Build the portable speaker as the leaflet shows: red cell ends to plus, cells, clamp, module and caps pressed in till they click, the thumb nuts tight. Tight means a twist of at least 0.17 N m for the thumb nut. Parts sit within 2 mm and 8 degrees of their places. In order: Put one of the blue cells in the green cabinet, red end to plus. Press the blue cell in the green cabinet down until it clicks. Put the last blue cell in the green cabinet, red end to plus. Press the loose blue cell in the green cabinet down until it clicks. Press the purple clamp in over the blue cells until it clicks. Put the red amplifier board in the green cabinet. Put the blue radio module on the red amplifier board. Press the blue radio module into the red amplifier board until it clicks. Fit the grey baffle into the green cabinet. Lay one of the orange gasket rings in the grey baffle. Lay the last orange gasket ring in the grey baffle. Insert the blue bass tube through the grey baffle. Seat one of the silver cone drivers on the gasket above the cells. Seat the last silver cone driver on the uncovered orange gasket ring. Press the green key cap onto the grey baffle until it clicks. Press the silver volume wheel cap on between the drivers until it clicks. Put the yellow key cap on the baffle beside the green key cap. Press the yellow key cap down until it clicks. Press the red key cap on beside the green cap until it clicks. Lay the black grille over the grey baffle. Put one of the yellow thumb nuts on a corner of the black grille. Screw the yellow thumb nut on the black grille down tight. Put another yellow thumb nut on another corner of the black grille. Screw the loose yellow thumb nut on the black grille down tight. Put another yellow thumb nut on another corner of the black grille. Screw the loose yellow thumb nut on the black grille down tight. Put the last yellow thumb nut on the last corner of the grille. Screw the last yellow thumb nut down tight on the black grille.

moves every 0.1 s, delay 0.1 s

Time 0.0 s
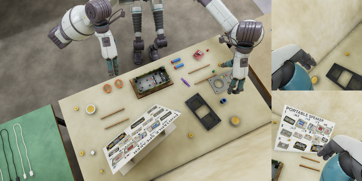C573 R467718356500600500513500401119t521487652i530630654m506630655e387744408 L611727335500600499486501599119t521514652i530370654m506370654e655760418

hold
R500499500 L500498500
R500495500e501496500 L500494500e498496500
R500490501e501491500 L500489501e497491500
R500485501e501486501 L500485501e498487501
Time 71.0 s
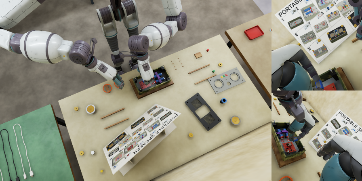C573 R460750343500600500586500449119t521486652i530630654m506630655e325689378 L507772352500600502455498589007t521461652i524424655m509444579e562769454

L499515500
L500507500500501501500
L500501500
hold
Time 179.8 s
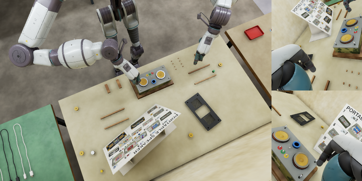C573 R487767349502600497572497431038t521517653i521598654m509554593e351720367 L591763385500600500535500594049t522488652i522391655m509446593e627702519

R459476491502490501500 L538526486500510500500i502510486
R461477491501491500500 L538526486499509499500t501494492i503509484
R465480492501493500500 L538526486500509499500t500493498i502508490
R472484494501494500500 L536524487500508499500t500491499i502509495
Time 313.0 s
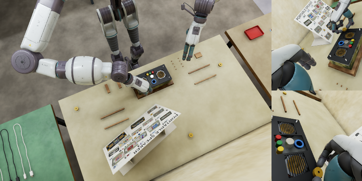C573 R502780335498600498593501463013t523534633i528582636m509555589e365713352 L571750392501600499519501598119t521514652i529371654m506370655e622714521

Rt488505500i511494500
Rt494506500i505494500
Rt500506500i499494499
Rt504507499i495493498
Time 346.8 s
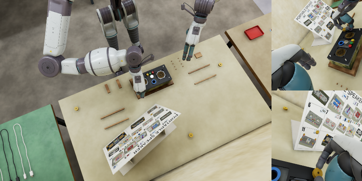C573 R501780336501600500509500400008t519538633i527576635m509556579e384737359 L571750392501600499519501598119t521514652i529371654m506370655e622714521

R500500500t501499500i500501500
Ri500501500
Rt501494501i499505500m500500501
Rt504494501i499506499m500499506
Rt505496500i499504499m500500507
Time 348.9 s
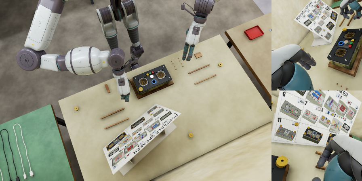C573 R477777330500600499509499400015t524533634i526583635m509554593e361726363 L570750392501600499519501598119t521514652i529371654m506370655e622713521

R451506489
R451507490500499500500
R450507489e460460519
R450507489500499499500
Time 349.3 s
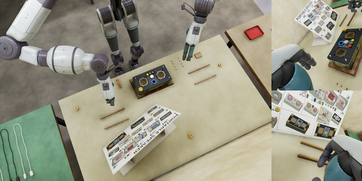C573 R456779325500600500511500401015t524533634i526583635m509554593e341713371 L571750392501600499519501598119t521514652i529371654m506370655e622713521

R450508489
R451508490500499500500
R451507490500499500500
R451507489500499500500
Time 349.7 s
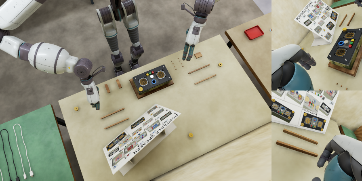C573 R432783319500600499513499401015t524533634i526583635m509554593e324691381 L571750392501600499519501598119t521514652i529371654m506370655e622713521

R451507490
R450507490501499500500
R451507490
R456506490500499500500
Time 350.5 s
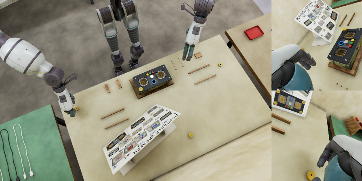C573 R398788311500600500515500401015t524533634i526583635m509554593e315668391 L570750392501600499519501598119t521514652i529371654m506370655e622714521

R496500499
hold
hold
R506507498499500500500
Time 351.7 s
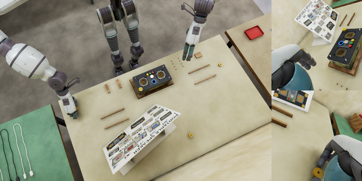C573 R400798310500600499515499401015t524533634i526583635m509554593e317678388 L571750392501600499519501598119t521514652i529371654m506370655e622714521

hold
Rt500503500i500496500
Rt500505500i501495500
Ri501495500
Ri501495500
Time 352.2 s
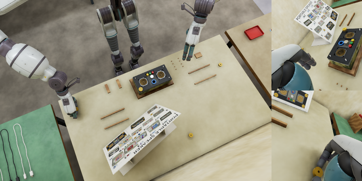C573 R400798310500600499515499401010t524537634i526579636m509554593e317678388 L571750392501600499519501598119t521514652i529371654m506370655e622714521

Rt500498499i500499499
Rt500500498i500497498m500500497
Rm500499496
Rt500504499i500497499
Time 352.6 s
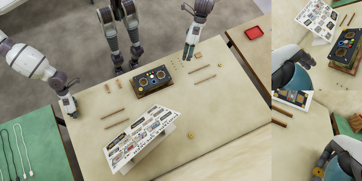C573 R400798310500600499515499401010t524535633i526577635m509554591e317678388 L571750392501600499519500598119t521514652i529371654m506370655e622714521

Rm500500496
Rm500500496
Rt501503499i501497499m500500496
R503499502500499500500m500500496
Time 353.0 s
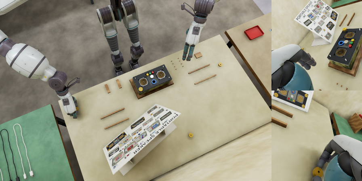C573 R400798310500600499515499401009t524536633i526577635m509554586e317678388 L571750392501600499519501598119t521514652i529371654m506370655e622714521

R509498504500498500500
R517495507500496500500i500496499m500501497
R527492512500493500500
R535489516500490500500
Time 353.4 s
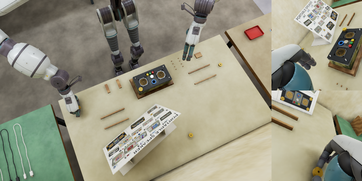C573 R407796313500600499521499402009t524536633i526577635m509555582e317679388 L570750392501600499519500598119t521514652i529371654m506370655e622714521

R541488518500488500500
R544488519500487500500
R546488520500486500500e507512491
R545487520500486500500
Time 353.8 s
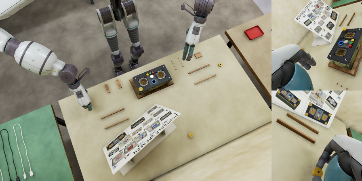C573 R423791321500600499537499407009t525536633i526577635m509555581e319683386 L571750392501600499519500598119t521514652i529371654m506370655e622714521

R546486520501485500500
R545488521501484500500
R545487520500484499500
R545487520501484499500
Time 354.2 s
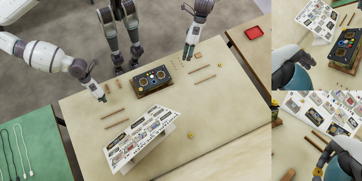C573 R445785331500600498560499420009t525536633i526577635m509555581e324691381 L571750392501600499519500598119t521514652i529371654m506370655e622714521

R545487519501484500500
R545486520500484500500
R545487520500484500500
R545487520500485500500e524520479
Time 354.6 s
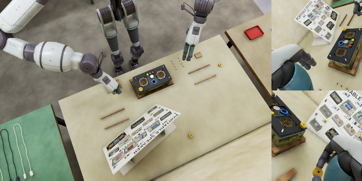C573 R464780340499600499577500436009t525536633i526577635m509555581e333701374 L571750392501600499519500598119t521514652i529371654m506370655e622714521

R545487520500485499500
R545487520501486499500
R544488520501487500500
R540491518500489500500
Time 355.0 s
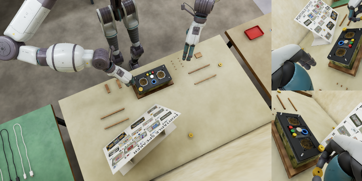C573 R484774349500600499589500454009t525536633i526577635m509555581e346710365 L571750392501600499519500598119t521514652i529371654m506370655e622714521

R534497515500491500500
R523503510500493500500
R510508504500496499500
R502508501501498499500
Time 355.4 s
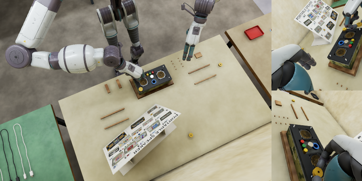C573 R494774354500600498593500463009t525536633i526577635m509555581e354716361 L571750392501600499519500598119t521514652i529371654m506370655e622714521

hold
R500501500500500500500
hold
hold
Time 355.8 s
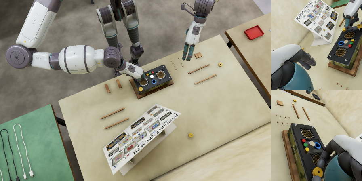C573 R494776354500600499593500464009t525536633i526577635m509555581e355717361 L570750392501600499519500598119t521514652i529371654m506370655e622714521

hold
R500502499500500499500
R500503499499500498500
R500503499499500498500
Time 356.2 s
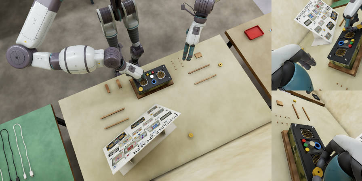C573 R494777354501600499593499464009t525536633i526577635m509555581e355717361 L571750392501600499519501598119t521514652i529371654m506370655e622714521

R501503499499500498500
R501503499
R500503499500500499500
R500502499e499497499
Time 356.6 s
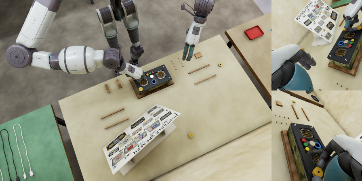C573 R494778354503600498593496464009t525536633i526577635m509555581e354718363 L571750392501600499519501598119t521514652i529371654m506370655e622714521

R500503500
R500504500
R500500500
hold
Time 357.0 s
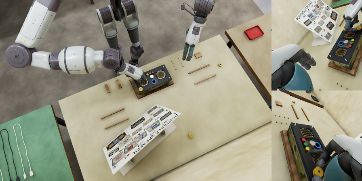C573 R494778354504600498593496464009t525537632i526577635m509555581e354717362 L571750392501600499519500598119t521514652i529371654m506370655e622714521

hold
hold
hold
hold
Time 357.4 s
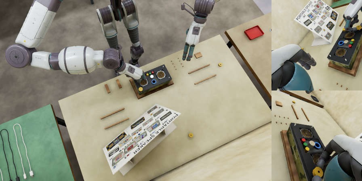C573 R494778353504600498593496464009t525536633i526577635m509555581e354717362 L571750392501600499519501598119t521514652i529371654m506370655e622714521

hold
R500500500
R500499500
R499498500499500499500
hold
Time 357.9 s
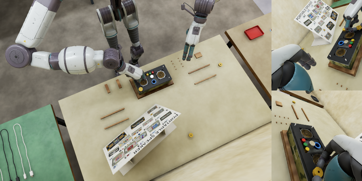C573 R494778354504600498593496464009t525536633i526577635m509555581e354717362 L571750392501600499519501598119t521514652i529371654m506370655e622714521

R499501501499500499500
hold
R500502500
R500502499
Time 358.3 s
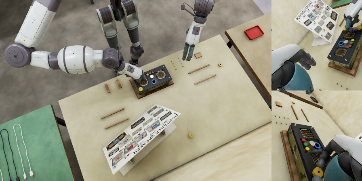C573 R494778354505600497593494464009t525536633i526577635m509555581e353717363 L570750392501600499519501598119t521514652i529371654m506370655e622714521

R500503500
R500503500
R500502500
R500502500
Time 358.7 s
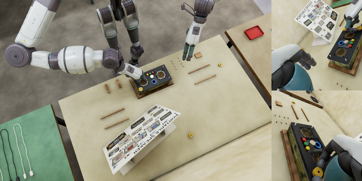C573 R494779354505600497593494464009t525536633i526577635m509555581e353717363 L571750392501600499519501598119t521514652i529371654m506370655e622714521

hold
R500502500
hold
hold
Rt501505499i501496499
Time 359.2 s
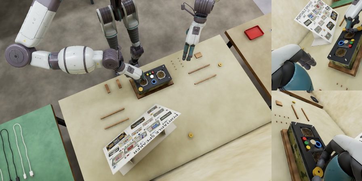C573 R494780354505600496593494464009t525536633i527577635m509555581e352717364 L571750392501600499519501598119t521514652i529371654m506370655e622714521

Rt500501499i500501499m500500502
Rt500498500i500505500m500500503
Rt498497500i502504500m500500504
Rt492499500i507501500m500500503
Rt488501500i512497500m500500503
Rt486504500i512495500
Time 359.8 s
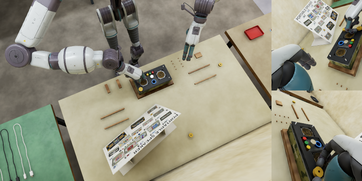C573 R494780354505600497593494464012t519534632i532580635m509555586e353718364 L571750392501600499519501598119t521514652i529371654m506370655e622714521

Rt491505500i507494500m500500502
Rt498506500i501494500
Rt503507500i497493499m500500502
Rt505507499i496494498
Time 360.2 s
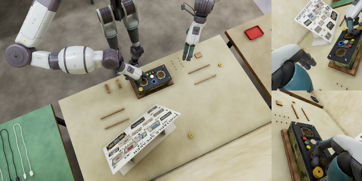C573 R494780354505600496593494464004t509539633i541574635m509555588e353718364 L571750392501600499519501598119t521514652i529371654m506370655e622714521

Rt505504499
Rt505502499i497497499
Rt506501499i496498499
Rt507501499i495498498m500500501
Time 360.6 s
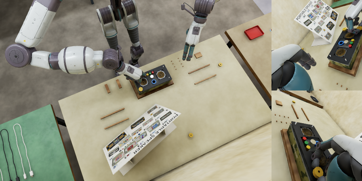C573 R494780354505600496593494464002t513541633i538572636m509555589e353718364 L571750392501600499519501598119t521514652i529371654m506370655e622714521

Rt508501499i494498498
Rt509502499i494498498
Rt509502498i494498498
Rt508503498i495497498
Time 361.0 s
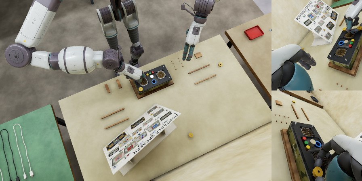C573 R494780353505600497593494464007t519538633i531576636m509555590e353718364 L571750392501600499519500598119t521514652i529371654m506370655e622714521

hold
Rt503499500i498501500
Rt502497500i500504500
Rt500497499i501504499
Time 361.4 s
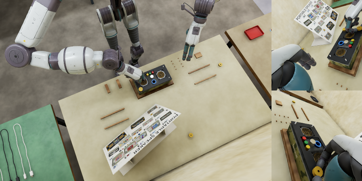C573 R494780353505600497593494464010t524536633i526578636m509555590e352717364 L570750392501600499519500598119t521514652i529371654m506370655e622714521

Rt496498499i505502499
Rt490501500i510499500
Rt486503500i512495500
Rt489505500i509494500
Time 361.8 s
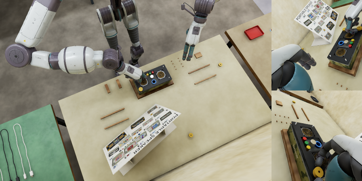C573 R494780354505600497593494464012t517535633i534580635m509555590e353718364 L571750392501600499519501598119t521514652i529371654m506370655e622714521

Rt495505500i504494500
Rt502507499i499494499
Rt504507499i496493498
Rt505505500
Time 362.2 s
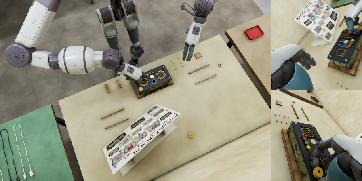C573 R494780354505600496593494464001t511542632i539571635m509555590e353718364 L571750392501600499519501598119t521514652i529371654m506370655e622714521

Rt504503500i496497499
Rt505502499i496498499
Rt506501499i495498499
Rt508501499i495498498
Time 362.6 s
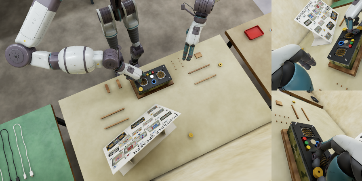C573 R494780354505600496593494464003t513541633i536573636m509555590e353718364 L571750392501600499519501598119t521514652i529371654m506370655e622714521

Rt508501499i494498498
Rt508502498i494498498
Rt508503498i495497498
Rt507503498
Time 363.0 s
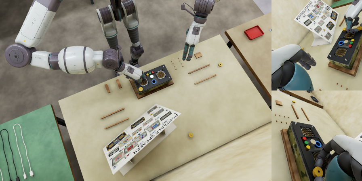C573 R494780353505600497593494464007t520538633i529576636m509555590e352718364 L571750392501600499519500598119t521514652i529371654m506370655e622714521

Rt504499499i498501499
Rt502498499i499503499
Rt501497500i500504500
Rt498498500i503503500
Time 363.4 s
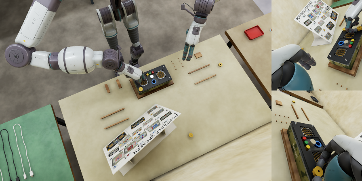C573 R494780353505600497593494464011t524535632i527579635m509555590e352717364 L570750392501600499519500598119t521514652i529371654m506370655e622714521

Rt492500500i508500500
Rt487502500i512496500
Rt487504500i511494500
Rt493505500i506494500
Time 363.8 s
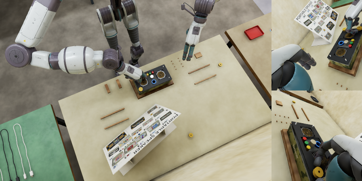C573 R494780354505600496593494464011t514535633i537578636m509555590e353718364 L571750392501600499519501598119t521514652i529371654m506370655e622714521

Rt499506500i500494499
Rt504507499i497494498
Rt505507499i496494498
Rt505504500i497496499
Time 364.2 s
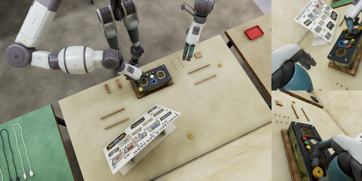C573 R494780354505600496593494464001t511542633i539572635m509555590e353718364 L571750392501600499519501598119t521514652i529371654m506370655e622714521

Rt505502499i496497499
Rt506501499i495498498
Rt507501499i494498498
Rt508501499i494498498
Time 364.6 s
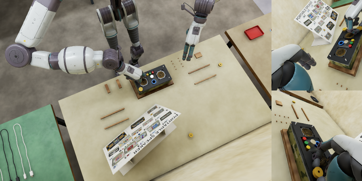C573 R494780353505600497593494464003t514540633i536574636m509555590e353718364 L571750392501600499519500598119t521514652i529371654m506370655e622714521

Rt508502498i494498498
Rt508503498i495497498
Rt508503498i496496498
Ri498496498
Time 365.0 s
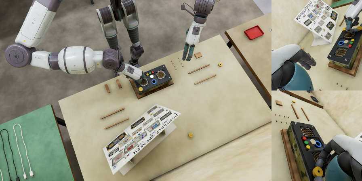C573 R494780353505600497593494464007t521537633i528576636m509555590e352718364 L570750392501600499519500598119t521514652i529371654m506370655e622714521

Rt503498500i499502500
Rt501497500i500505500
Rt499497500i501504500
Rt494499500i506502500
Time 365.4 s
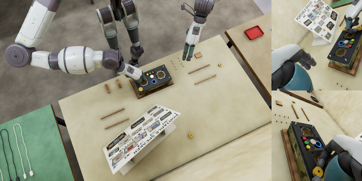C573 R494780354505600497593494464013t524534633i527581636m509555590e352718364 L571750392501600499519501598119t521514652i529371654m506370655e622714521

Rt488501500i511497500
Rt486504500i513494500
Rt490505499i508494499
Rt497506500i502494499
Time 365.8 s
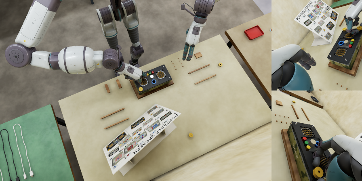C573 R494780354505600497593494464009t511536633i540577636m509555590e353718364 L571750392501600499519501598119t521514652i529371654m506370655e622714521

Rt503507499i498494498
Rt505507499i496493498
Rt505504499
Ri496497499
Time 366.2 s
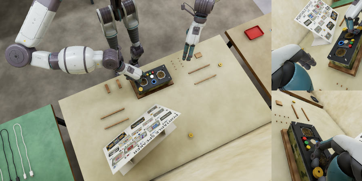C573 R494780354505600496593494464000t511542633i539571635m509555590e353718364 L571750392501600499519501598119t521514652i529371654m506370655e622714521

Rt505502499
Rt507501499i495498499
Rt508501499i494499498
Rt509501498i494499498
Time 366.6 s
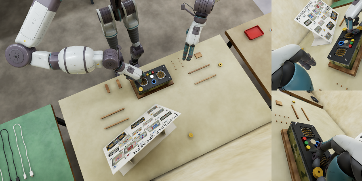C573 R494780354505600496593494464004t514540633i536573636m509555590e353718364 L571750392501600499519501598119t521514652i529371654m506370655e622714521

Rt509502498i494498498
Rt508503498i495497498
Rt506503498
R501500501t503499500i498501500
